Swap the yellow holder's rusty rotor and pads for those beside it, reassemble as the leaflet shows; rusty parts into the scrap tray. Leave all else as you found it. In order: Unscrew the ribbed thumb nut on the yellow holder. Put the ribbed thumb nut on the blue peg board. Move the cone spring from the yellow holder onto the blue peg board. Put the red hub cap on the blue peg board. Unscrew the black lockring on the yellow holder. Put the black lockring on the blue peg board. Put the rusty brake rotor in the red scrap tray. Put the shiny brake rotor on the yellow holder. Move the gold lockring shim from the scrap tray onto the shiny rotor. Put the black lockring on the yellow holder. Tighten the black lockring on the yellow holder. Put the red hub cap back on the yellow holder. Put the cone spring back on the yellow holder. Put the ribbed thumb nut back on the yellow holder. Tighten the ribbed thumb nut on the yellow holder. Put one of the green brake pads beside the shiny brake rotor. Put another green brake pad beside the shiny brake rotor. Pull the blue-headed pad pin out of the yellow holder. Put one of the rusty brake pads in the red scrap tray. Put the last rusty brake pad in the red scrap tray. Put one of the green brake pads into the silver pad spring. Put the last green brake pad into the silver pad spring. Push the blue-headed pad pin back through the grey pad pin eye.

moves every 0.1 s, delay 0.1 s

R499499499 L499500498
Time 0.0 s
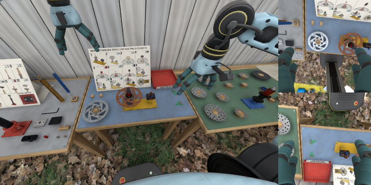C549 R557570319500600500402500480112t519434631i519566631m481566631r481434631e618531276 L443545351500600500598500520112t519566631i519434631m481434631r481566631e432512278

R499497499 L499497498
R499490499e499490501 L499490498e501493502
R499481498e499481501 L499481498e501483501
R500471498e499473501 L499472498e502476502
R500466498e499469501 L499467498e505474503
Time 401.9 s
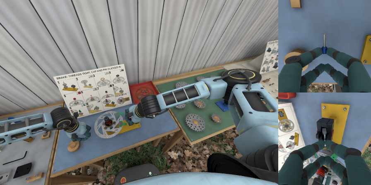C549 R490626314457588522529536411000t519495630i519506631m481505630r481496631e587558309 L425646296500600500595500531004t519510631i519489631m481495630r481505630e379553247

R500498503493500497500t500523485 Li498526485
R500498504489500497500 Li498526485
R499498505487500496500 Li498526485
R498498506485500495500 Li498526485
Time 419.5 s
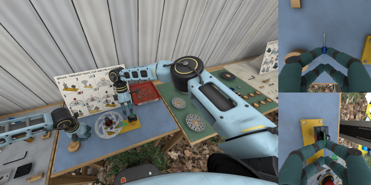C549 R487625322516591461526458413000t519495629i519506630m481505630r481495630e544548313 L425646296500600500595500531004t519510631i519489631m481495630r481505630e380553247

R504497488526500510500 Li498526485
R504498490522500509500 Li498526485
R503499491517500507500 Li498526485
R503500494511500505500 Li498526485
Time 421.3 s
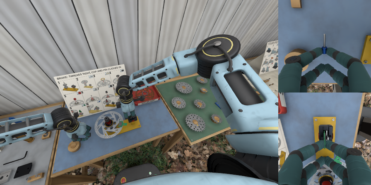C549 R488625319498600495531496405000t519495629i519506630m481505630r481495630e557536314 L425646296500600500595500531004t519510631i519489631m481495630r481505630e380553248

R503500502494500505500i501463468 Li498526485
R503501501497500501500i501463468 Li498526485
R503501500499500499500i501463468 Li498526485
R502501499501500496500i501463468 Li498526485
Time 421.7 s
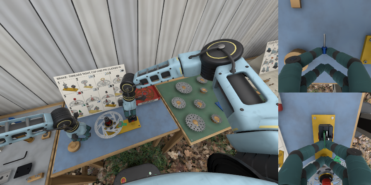C549 R489625320493599489532492406000t518495629i519506630m481505630r481495630e561538314 L425646296500600500595500531004t519510631i519489631m481495630r481505630e380553247

R500501498503499494500i501463468 Li498526485
R498502498504499492500 Li498526485
R496503498505500492500 Li498526485
R497503498504500494500 Li498526485
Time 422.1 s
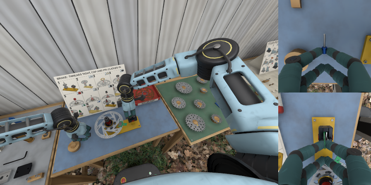C549 R489626319499600492532492406000t518495629i519506630m481505630r481495630e558538314 L425646296500600500595500531004t519510631i519489631m481495630r481505630e380553248

Li498526485
Li498526485
Li498526485
Li498526485
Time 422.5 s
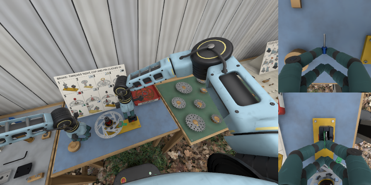C549 R488627319504600494532493405000t518495629i519506630m481505630r481495630e554537314 L425646296500600500595500531004t519510631i519489631m481495630r481505630e380553248

Li498526485
Li498526485
Li498526485
R501500499e497497499 Li498526485
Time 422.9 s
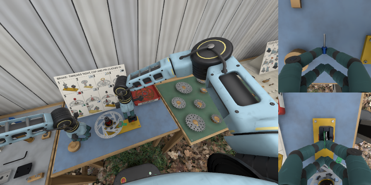C549 R488627319504600494532493405000t518495629i519506630m481505630r481495630e554537314 L425646296500600500595500531004t519510631i519489631m481495630r481505630e380553248

R501502498501500501500e497497499 Li498526485
R501503498502500501500e497497499 Li498526485
R501504498503500501500e499500500 Li498526485
R501504498 Li498526485
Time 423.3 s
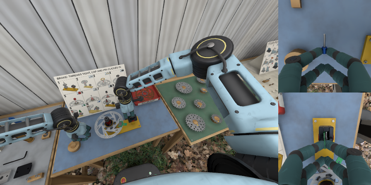C549 R488627319503600495532495405000t518495629i519506630m481505630r481495630e554536314 L425646296500600500595500531004t519510631i519489631m481495630r481505630e380553247

R501504498 Li498526485
R501503499 Li498526485
Li498526485
Li498526485
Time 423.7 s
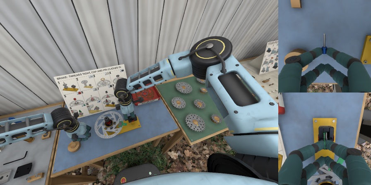C549 R488629319503600497532496405000t518495629i519506630m481505630r481495630e553537314 L425646296500600500595500531004t519510631i519489631m481495630r481505630e380553248

Li498526485
Li498526485
Li498526485
Rt500515493i501471480m500474483r500526483 Li498526485
Rt500504498i500491495m500492496r500508496 Li498526485
R501498499t500499500i500501500m500501500r500499500 Li498526485
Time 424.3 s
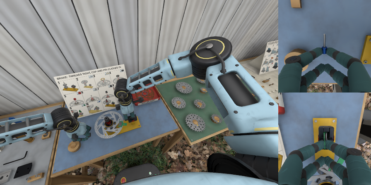C549 R488629319503600497532496405000t518495630i519506630m481505630r481495630e553537314 L425646296500600500595500531004t519510631i519489631m481495630r481505630e380553248

Rt500497500i500503500m500503500r500497500 Li498526485
R501497500t500495500i500505500m500506500r500494500 Li498526485
R501496500t500490500i500509500m500508500r500492500 Li498526485
R501493499501499501500t500491501m500508501r500492501 Li498526485
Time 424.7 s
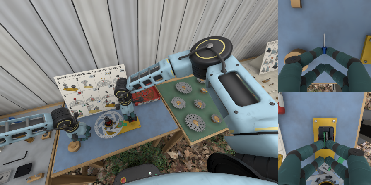C549 R488628319503600497532496405003t518491630i519510630m481509630r481491630e553537314 L425646296500600500595500531004t519510631i519489631m481495630r481505630e380553248

R501488497502497502500i500505501m500506501r500494501 Li498526485
R502484495505493506500m500504501 Li498526485
R504485489510484514500 Li498526485
R506488483516475522500 Li498526485
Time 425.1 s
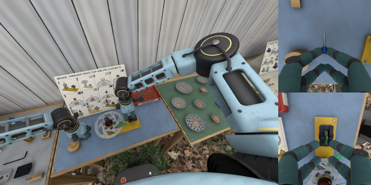C549 R488625318499600500536501407018t518483631i519517631m481516631r481484631e555534313 L425646296500600500595500531004t519510631i519489631m481495630r481505630e380553247

R508492478520468527500r500499500 Li498526485
R508494475522464530500 Li498526485
R508498473521463531500e564519494 Li498526485
R507501473521462532500e576549490 Li498526485
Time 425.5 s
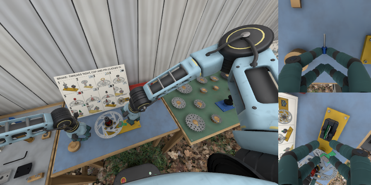C549 R489622313468593517560534428018t518483631i519517631m481517631r481483631e569530312 L425646296500600500595500531004t519510631i519489631m481495630r481505630e380553248

R508505475522462532500e585572480 Li498526485
R509508478523463532500e583581466 Li498526485e500501500
R511512481524464532500e573574456 Li498526485
R511515484522467530500e554560456 Li498526485
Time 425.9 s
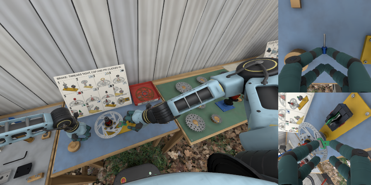C549 R489623305431571515565569467018t518483631i519517631m481517631r481483631e593548307 L425646296500600500595500531004t519510631i519489631m481495630r481505630e379553247

R510513490517477521500 Li498526485
R507509495510487512500 Li498526485
Li498526485
Li498526485
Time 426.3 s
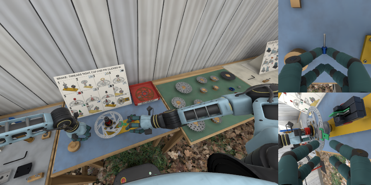C549 R491626302415552506552585496018t518483631i519517631m481517631r481483631e606563296 L425646296500600500595500531004t519510631i519489631m481495630r481505630e379553248

Li498526485
Li498526485
R498503500 Li498526485
R494508500 Li498526485
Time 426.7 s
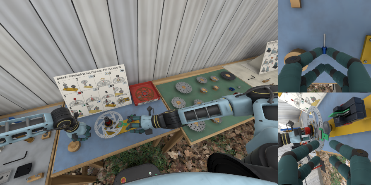C549 R492626302414551506551586497018t518483631i519517631m481517631r481483631e607563295 L425646296500600500595500531004t519510631i519489631m481495630r481505630e379553248

R490512501e492518502 Li498526485
R486513501e490522502 Li498526485
R486512500 Li499526485
R488509500 Li499526485
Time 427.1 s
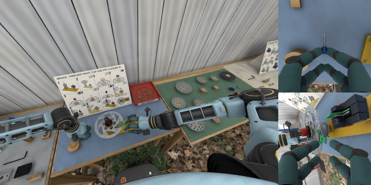C549 R488630302414551506551586497018t518483631i519517631m481517631r481483631e605568296 L425646296500600500595500531004t519510631i519489631m481495630r481505630e379553248

R492505500 Li499526485
Li499526485
Li499526485
R500500499 Li499526485
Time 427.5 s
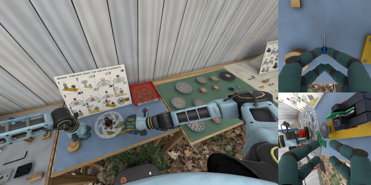C549 R486632303414551506551586497018t518483631i519517631m481517631r481483631e602572296 L425646296500600500595500531004t519510631i519489631m481495630r481505630e379553248

Li499526485
Li499526485
Li499526485
Li499526485
R500500499 Li499526485
Li499526485
Li499526485
Li499526485
Li499526485
R500500499 Li499526485
Li499526485
Rt501504500i500495500m500495500r500505500 Li499526485
Li499526485
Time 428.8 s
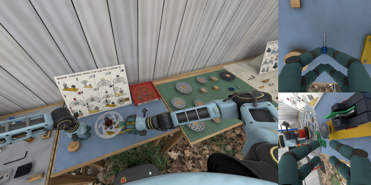C549 R485632303414551506551586497018t518483631i519517631m481517631r481483631e602572296 L425646296500600500595500531004t519510631i519489631m481495630r481505630e379553248

Rt500504500i500495500m500495500 Li499526485
Rt500504500i500494500m500495500r500505500 Li499526485
Rt500504500i500495500m500495500r500505500 Li499526485
Rt500504500i500495500m500495500 Li499526485
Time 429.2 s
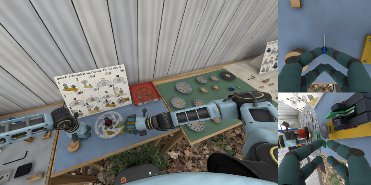C549 R485632303414551506551586497006t519488631i519510631m481511631r481489631e602572296 L425646296500600500595500531004t519510631i519489631m481495630r481505630e379553248

Rt500504500i500495500m500495500r500505500 Li499526485
Rt500502500m500495500r500505500 Li499526485
Rt500505497i500490495m500491495r500508496 Li499526485
Rt500515492i500475485m500477486r500522487 Li499526485
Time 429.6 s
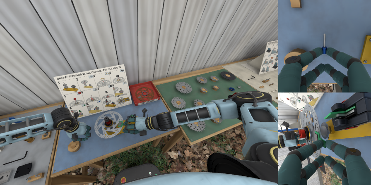C549 R485632303414551506551586497001t519490631i519507632m481507632r481493631e602572296 L425646296500600500595500531004t519510631i519489631m481495630r481505630e379553248

Rt500524485i500465472m500466473r500534474 Li499526485
Rt500525485i500464471m500465472r500535472 Li499526485
R501499499t500523486 Li499526485
R501497499i500464471 Li499526485
R501494500e502499499 Li499526485
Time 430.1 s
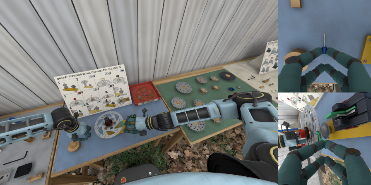C549 R485632303414551506551586497000t519494629i519505631m481504630r481495630e602572296 L425646296500600500595500531004t519510631i519489631m481495630r481505630e380553248

R500489499 Li499526485
R500484499 Li499526485
R500480499 Li499526485
R500479499e504491500 Li499526485
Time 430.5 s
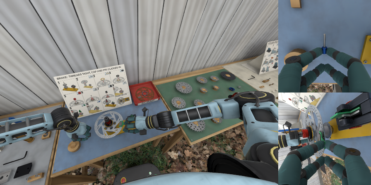C549 R485629303414551506551586497000t519494628i519505630m481504630r481495630e603571296 L425646296500600500595500531004t519510631i519489631m481495630r481505630e379553248

R500484499 Li499526485
Li499526485
Li499526485
Li499526485
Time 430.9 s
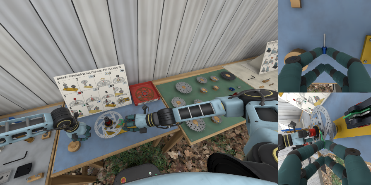C549 R485624303415552506551586497000t519494629i519505630m481504630r481495630e604569296 L425646296500600500595500531004t519510631i519489631m481495630r481505630e379553248

Li499526485
Li499526485
R501494499496508496500 Li499526485
R502486500491520489500 Li499526485
R503479502486531482500
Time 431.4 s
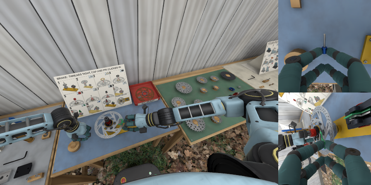C549 R485623303415552507552585495000t519494629i519505630m481504630r481495630e604569296 L425646296500600500595500531004t519510631i519489631m481495630r481505630e379553248

R504477505484537479500t500521488i500464470e477510515
R505480506484540478500e463505526
R505485508484541477500
R505492508483541477500
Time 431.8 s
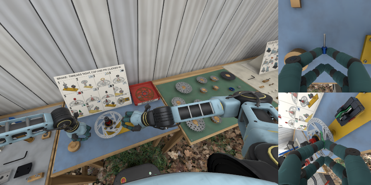C549 R486618305433571523560570461000t519493629i519504630m481504630r481495630e599573299 L425646296500600500595500531004t519510631i519489631m481495630r481505630e379553248

R505499509483541476500
R505505509483541476500
R506510510483541476500
R505509507487533481500
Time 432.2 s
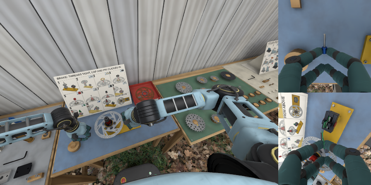C549 R489617308466589530549544425000t519493629i519504630m481504630r481495630e582574308 L425646296500600500595500531004t519510631i519489631m481495630r481505630e380553248

R503506504492521487500
hold
hold
hold
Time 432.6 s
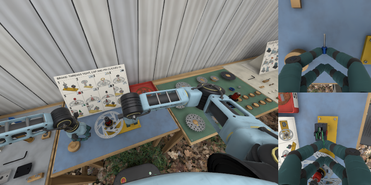C549 R491620310490596526531527409000t519493629i519504630m481504630r481495630e571575310 L425646296500600500595500531004t519510631i519489631m481495630r481505630e380553247

R502500499500500500500
R501501499502500501500
R501504499509500503500
R502507499517500505500
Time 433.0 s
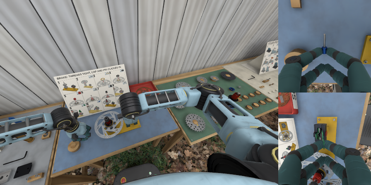C549 R491620310491596526530527409000t519493629i519504630m481504630r481495630e570575310 L425646296500600500595500531004t519510631i519489631m481495630r481505630e380553247

R503509497522500507500
R503509496522500507500
R501507497516499505500
R500506499
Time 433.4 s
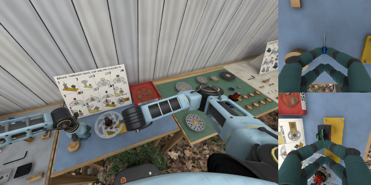C549 R491623310486588545528547416000t519493629i519504630m481504630r481495630e571577309 L425646296500600500595500531004t519510631i519489631m481495630r481505630e380553248

R500504501
R500503501500500501500
R500502502498500500500
R500501503495500499500
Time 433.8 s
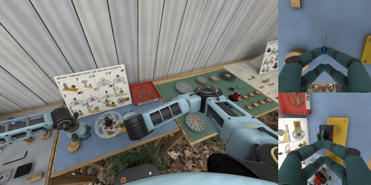C549 R491624310483584551527554420000t519493629i519504630m481504630r481495630e571578309 L425646296500600500595500531004t519510631i519489631m481495630r481505630e380553248

R499500505489500496500
R499499506485500495500
R499498505487500496500
R499498503492500498500
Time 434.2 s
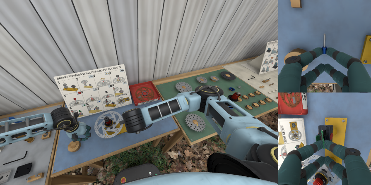C549 R490625312486589543529545415000t519493629i519504630m481504630r481495630e571577309 L425646296500600500595500531004t519510631i519489631m481495630r481505630e380553248

hold
hold
R501500499
hold
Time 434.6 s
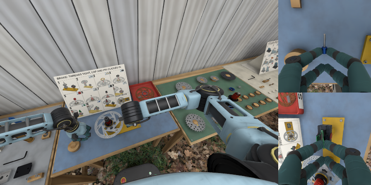C549 R490625312488592536530538412000t519493629i519504630m481504630r481495630e571577309 L425646296500600500595500531004t519510631i519489631m481495630r481505630e380553248

hold
R500499502495500499500
R500498504489500497500
R499498507481501495500
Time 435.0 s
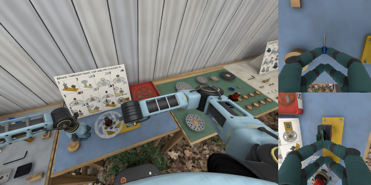C549 R490625313488593534530536412000t519493629i519504630m481504630r481495630e571577310 L425646296500600500595500531004t519510631i519489631m481495630r481505630e380553248

R498498509476501493500
R497497510473500492500
R497497509473500492500
R497498507476500493500
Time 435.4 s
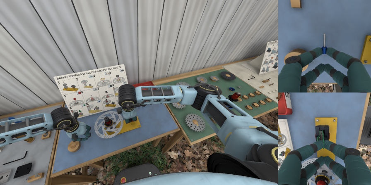C549 R489624315496600509531510405000t519493629i519504630m481504630r481495630e568576310 L425646296500600500595500531004t519510631i519489631m481495630r481505630e380553247

R498499505481500494500
R499500503487500496500
R500501502
R501502500
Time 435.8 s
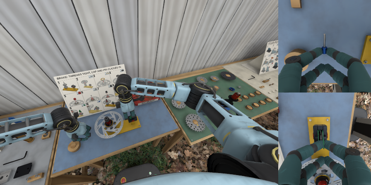C549 R489624317503599488531488406000t519493629i519504630m481504630r481495630e563575311 L425646296500600500595500531004t519510631i519489631m481495630r481505630e380553247

R502502499501500500500
hold
hold
hold
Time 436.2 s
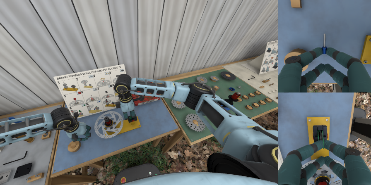C549 R489625317503599488531487406000t519493629i519504630m481504630r481495630e562576311 L425646296500600500595500531004t519510631i519489631m481495630r481505630e380553247

R503500498502499506500
R504499497504499510500
R505500496505499510500
R504501497505499507500
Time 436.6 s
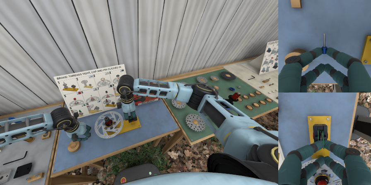C549 R489625316497599490532492406000t519493629i519504630m481504630r481495630e565576310 L425646296500600500595500531004t519510631i519489631m481495630r481505630e380553247

R503501498503499502500
R502501499502500499500
R500502499502500496500
R499502499502501495500
